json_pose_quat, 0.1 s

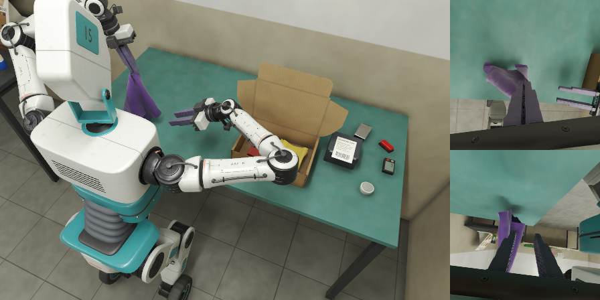R 355 -57 150, -7 88 -47, -100 -8 0, 36. L 406 133 286, 8 -24 -97, 32 -91 26, 3. Base. Camera -360 -579 1018, 58 25 -77, 40 -91 1
{"right": {"position": [0.355, -0.057, 0.150], "rotation": [0.351, -0.629, 0.582, 0.378], "gripper": 0.036}, "left": {"position": [0.406, 0.133, 0.286], "rotation": [0.129, 0.977, 0.169, 0.021], "gripper": 0.003}, "base": [0.000, 0.000, 0.000]}

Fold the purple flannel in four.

{"left": {"position": [0.401, 0.116, 0.282], "rotation": [0.130, 0.977, 0.168, 0.020]}}
